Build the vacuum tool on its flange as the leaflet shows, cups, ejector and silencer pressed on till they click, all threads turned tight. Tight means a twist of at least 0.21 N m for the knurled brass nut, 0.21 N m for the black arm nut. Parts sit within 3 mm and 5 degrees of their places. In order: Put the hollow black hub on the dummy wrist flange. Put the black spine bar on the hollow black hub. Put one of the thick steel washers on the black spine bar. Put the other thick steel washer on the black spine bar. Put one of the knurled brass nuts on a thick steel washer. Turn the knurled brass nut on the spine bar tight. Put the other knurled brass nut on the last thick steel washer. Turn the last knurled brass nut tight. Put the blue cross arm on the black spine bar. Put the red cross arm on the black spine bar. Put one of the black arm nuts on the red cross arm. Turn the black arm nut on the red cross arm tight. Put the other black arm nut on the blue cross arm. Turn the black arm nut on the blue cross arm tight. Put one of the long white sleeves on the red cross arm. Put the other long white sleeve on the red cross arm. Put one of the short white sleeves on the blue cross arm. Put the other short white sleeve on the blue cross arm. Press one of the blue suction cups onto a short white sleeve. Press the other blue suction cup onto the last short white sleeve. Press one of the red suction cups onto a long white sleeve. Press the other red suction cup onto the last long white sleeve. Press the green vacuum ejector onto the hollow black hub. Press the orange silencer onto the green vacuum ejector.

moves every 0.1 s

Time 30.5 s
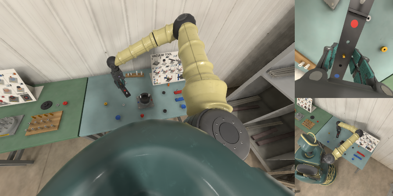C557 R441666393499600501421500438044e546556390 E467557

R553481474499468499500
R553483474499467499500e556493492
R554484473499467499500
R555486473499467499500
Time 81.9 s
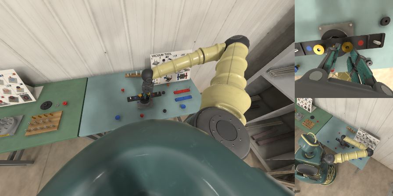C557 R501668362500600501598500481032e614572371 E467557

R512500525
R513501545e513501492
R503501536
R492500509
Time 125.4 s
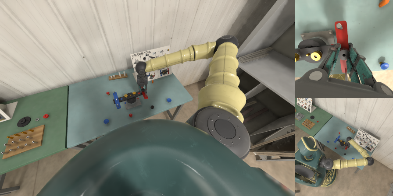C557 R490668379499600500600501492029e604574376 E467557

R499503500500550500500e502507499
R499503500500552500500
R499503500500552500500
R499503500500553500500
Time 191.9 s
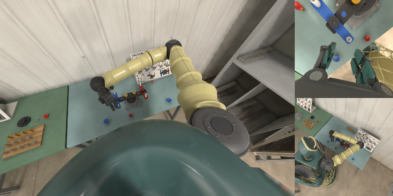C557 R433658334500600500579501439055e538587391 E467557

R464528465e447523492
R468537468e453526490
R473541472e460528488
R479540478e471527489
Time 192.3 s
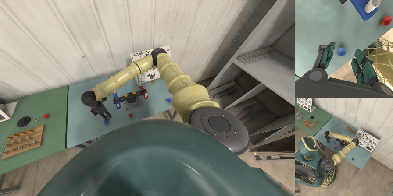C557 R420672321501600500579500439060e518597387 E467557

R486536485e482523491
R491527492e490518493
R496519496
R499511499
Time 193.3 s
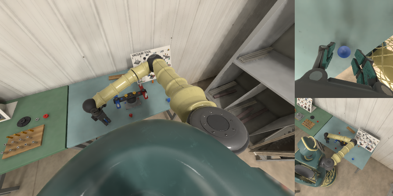C557 R415686317500600500579500439060e512606383 E467557

R500514499
R500515499
R500512500
R500507500501499501460
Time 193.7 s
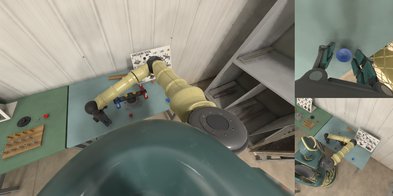C557 R415692317500600500579500439060e512608383 E467557

R500503499500499501460
R501501499500500500460
R500500500500500500490
R500500500500500500490
R500500500500500500490
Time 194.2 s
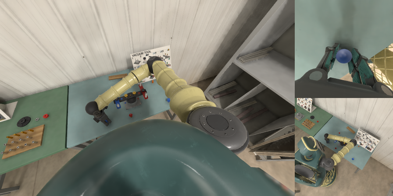C557 R415692317499600500580501440038e512609383 E467557

hold
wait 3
R500494500
R500486500e501494502
R502473502e504488504
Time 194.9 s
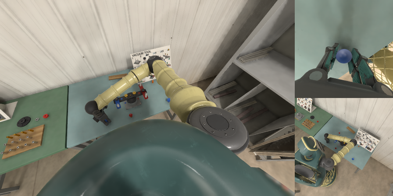C557 R415690317499600500580501440038e512607383 E467557

R504462504e507481507
R509452510e513472510
R516448516e521469511
R523449523e532467512
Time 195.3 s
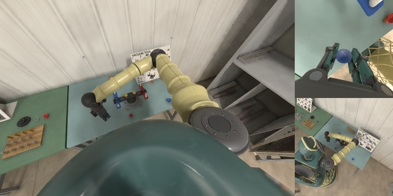C557 R418674320499600501580502440038e519597387 E467557

R529455529e540468511
R533465532e547474509
R535475534e551482506
R532488531e546488503
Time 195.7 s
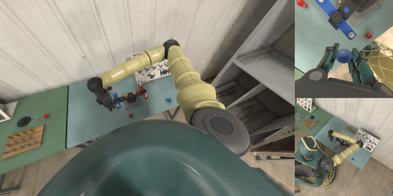C557 R431656332498600501580502440038e538586391 E467557

R526498525e535495500
R516504515
R507507507
R502505503
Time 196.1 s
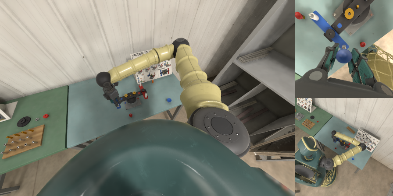C557 R441656341499600500580501440038e549585391 E467557

hold
hold
hold
R500503500
R499505500
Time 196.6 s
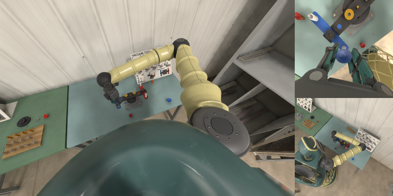C557 R441657341499600501580501440038e550585391 E467557

R499506499
R500505499
R500505499
R500505500
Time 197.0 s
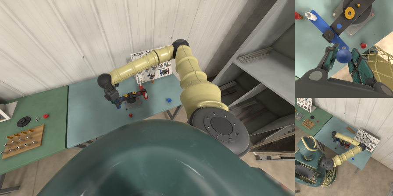C557 R441659341499600500580501440038e549586391 E467557

hold
R500501500
hold
hold
R500504500
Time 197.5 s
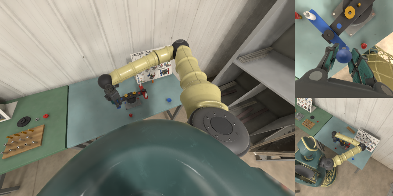C557 R441660341499600500580501440038e549587391 E467557

R500508500
R500509500
R500510500
R500511500
R500510500
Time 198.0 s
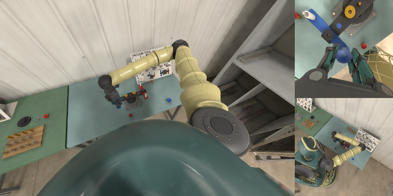C557 R440661341499600501580501440038e549587391 E467557

R500506500
R500502500e502503500
R500499500e502502500
R500497500e501500500
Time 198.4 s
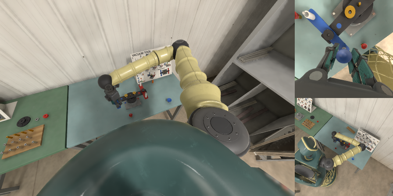C557 R441660341499600501580501440038e549587391 E467557

Re500498500
hold
hold
hold
R500497500500500500518
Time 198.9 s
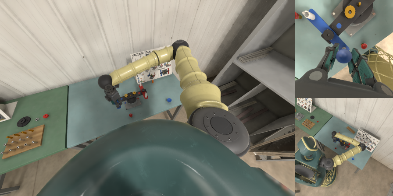C557 R441661341499600501580501440038e549587390 E467557

hold
hold
hold
R500497500
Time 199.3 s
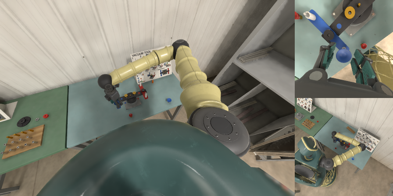C557 R441660341499600501580501440056e549587391 E467557

R502490500
R510481502
R522474505e526487499
R537473509e542486496
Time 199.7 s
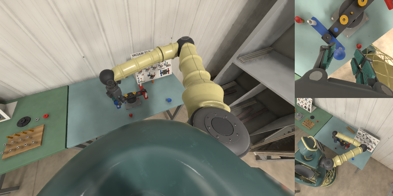C557 R446653342499600501580501440056e556582391 E467557

R551478512e560487492
R560485515e571490486
R564491516e577492480
R564498515500500499503e576494475
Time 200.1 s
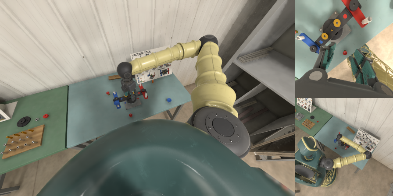C557 R473645349498600501580502440056e584578385 E467557

R565502515e575497468
R564506515e573499463
R564509515e571497458
R564514514e568500453
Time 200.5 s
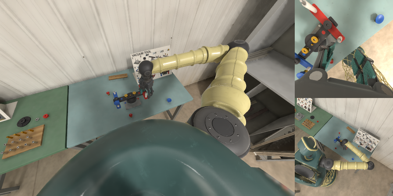C557 R501649355499600501580502440059e616577369 E467557

R562515514
R560519514
R559523514
R557528513
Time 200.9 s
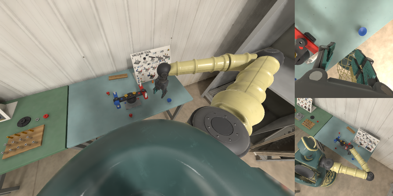C557 R527658362499600501580501440059e641576346 E467557

R555532513
R549536511
R540541509
R528540506
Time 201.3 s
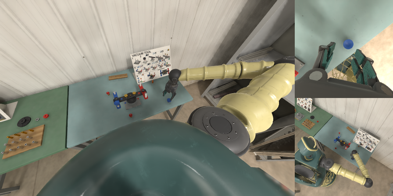C557 R546675366499600500580501440059e653575331 E467557

R517535504
R509527502
R503518500
R500509499
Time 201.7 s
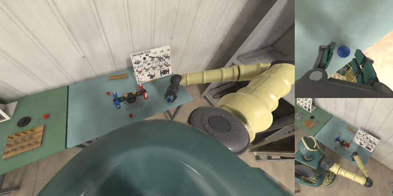C557 R550685367499600501580501440059e653576331 E467557

R499503499
hold
hold
R499499500
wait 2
R499499500
hold
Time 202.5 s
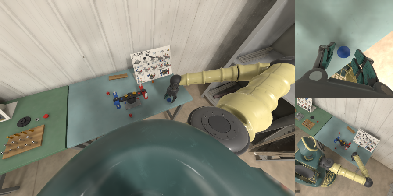C557 R550686367499600501580501440059e652576331 E467557

R499499500
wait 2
R499504499
R499510499
R499514499
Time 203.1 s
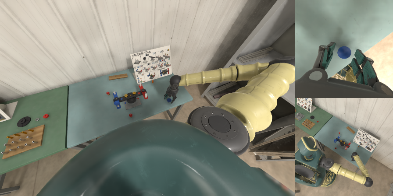C557 R549687367499600501580501440059e652576333 E467557

R500515500
R500511500
R500507499500500500460
R500503499500500500460
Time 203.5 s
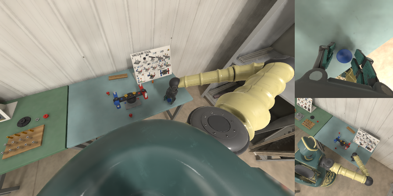C557 R549693367499600501580501440053e650577335 E467557

R500500499500500500460
R499500499500500500490
R499500499500500500490
R499499500500500500490
hold
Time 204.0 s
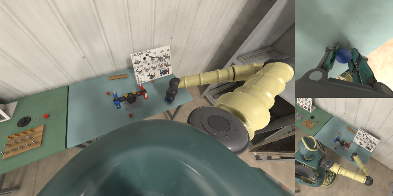C557 R549693367499600501580501440038e650577335 E467557

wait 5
R500500499
hold
R500500499
hold
hold
R500494499
R499486500
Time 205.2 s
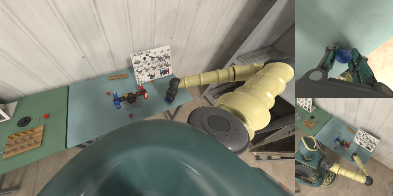C557 R550692367499600501580501440038e650577334 E467557

R496473500
R492461500
R482451501
R472447501
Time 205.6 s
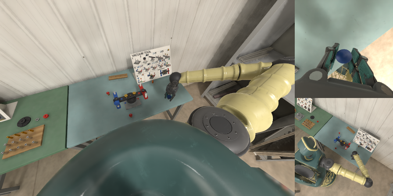C557 R547680367499600501580501440038e653575331 E467557

R461448502
R453453503
R446459503e466501543
R442466503e458502548
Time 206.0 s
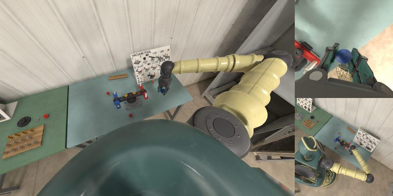C557 R530658368499600501580501440038e643575344 E467557

R438473502e451501552
R436477503e446500551
R434481503
R433486502
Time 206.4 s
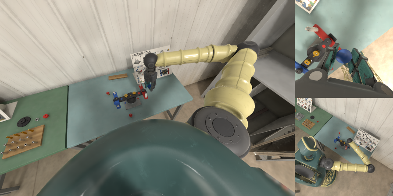C557 R501646369500600500580500440038e620575366 E467557

R433490502
R433493502e434500536
R433496502e433503530
R434499502e433504526
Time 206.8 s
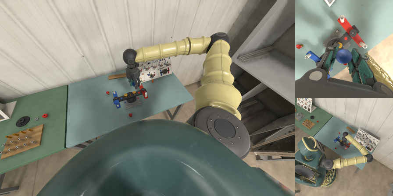C557 R472641370500600500580500440038e591574382 E467557

R433503502e433503521
R434509501e435506517
R436511502e437507512
R441519502
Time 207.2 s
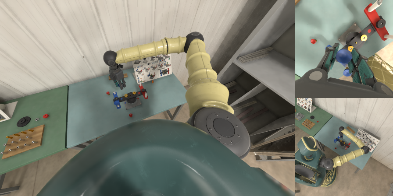C557 R444645372500600500580500440038e562577390 E467557

R453520502
R467522501
R482519501
R493515501
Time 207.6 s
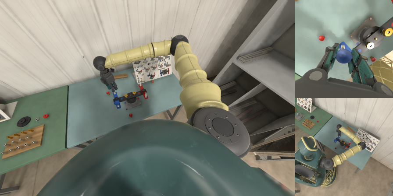C557 R428654372500600500580500440038e546581391 E467557

R499508501
hold
hold
hold
R500503499
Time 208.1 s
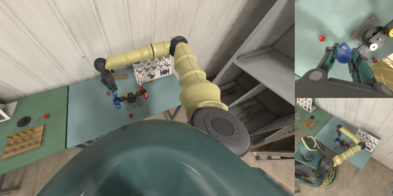C557 R428656373499600501580501440038e546582391 E467557

R500505499
R500506500
R500505500
R500505499e499507499
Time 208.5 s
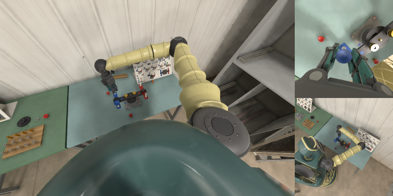C557 R428658373499600500580501440038e546583391 E467557

R500505499
hold
R500501500
hold
hold
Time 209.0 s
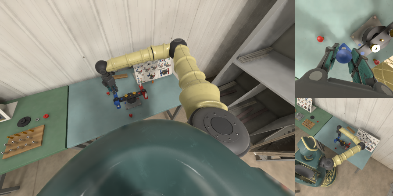C557 R428660373499600500580501440038e546585391 E467557

R500503499
R500507499
R500509500
R500511500
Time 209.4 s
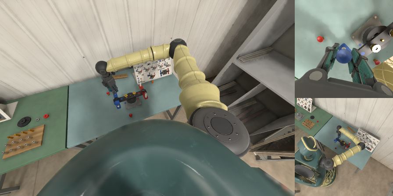C557 R428661373499600501580501440038e545586391 E467557

R500511500
hold
R500506499
R500501499
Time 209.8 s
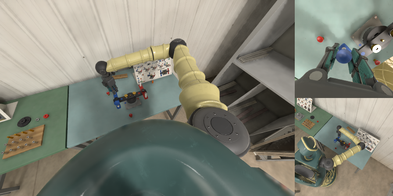C557 R428661373499600501580501440038e545586391 E467557

R500499499
R500497499
hold
R500496499
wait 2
R500496499500500500518
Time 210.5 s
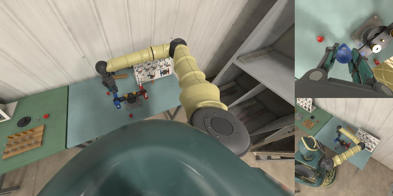C557 R428661372499600501580501440038e546585391 E467557

hold
hold
R500501500
R500498500
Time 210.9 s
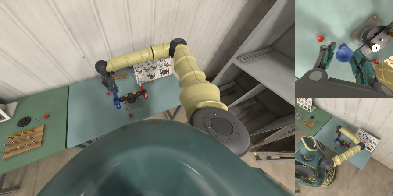C557 R428660372499600501580501440056e546585391 E467557

R500491500
R494482503500501500500
R484475509500503500500e488491501
R471479517500506500491e475495500
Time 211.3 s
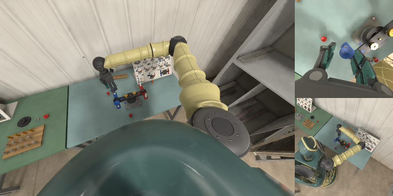C557 R425653374499600501579501438056e543581391 E467557

R459493526500508500500
R455514527500508500500
R462536523500507500500
R472550516501506500500e472526494
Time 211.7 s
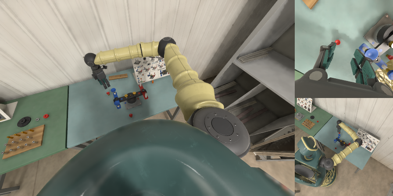C557 R408658385500600499571499430050e527584390 E467557

R484555510502504501500e482530494
R492552505e489529494
R496544503501501501500
R498533500
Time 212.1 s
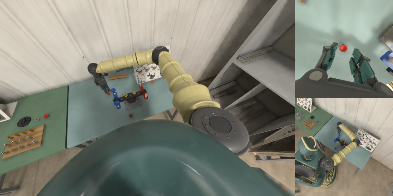C557 R403679388500600500568500427047e520596387 E467557

R500522499
R501511500
R501504500
hold
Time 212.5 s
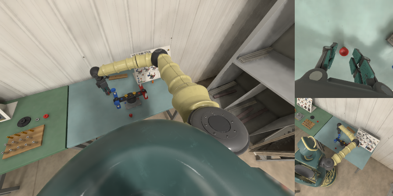C557 R403685389499600500568501427047e520598387 E467557

hold
hold
R500504500
R499510500
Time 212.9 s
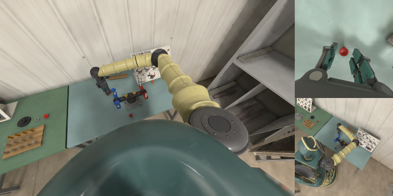C557 R403685389499600501568501427047e520599387 E467557

R499514499
R500515499
R500512500
R500508500500500500460
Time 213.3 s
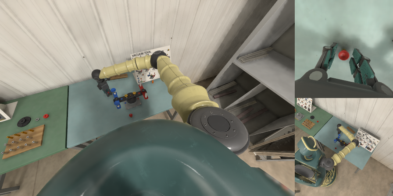C557 R403692389499600500568501427047e519601386 E467557

R500503499500500500460
R500501499500500500460
R500499500500500500473
R500500500
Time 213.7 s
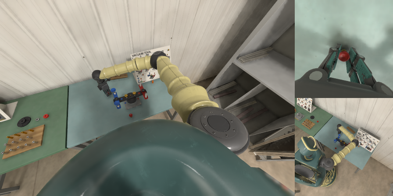C557 R403692389499600500568501427026e518602386 E467557

hold
hold
hold
R501493501
R503485503
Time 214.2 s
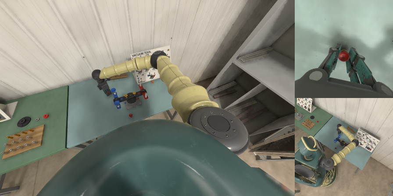C557 R403691389499600500568501427026e519601386 E467557

R509475510e513489505
R518467516e522485507
R528462523e532481508
R536459527
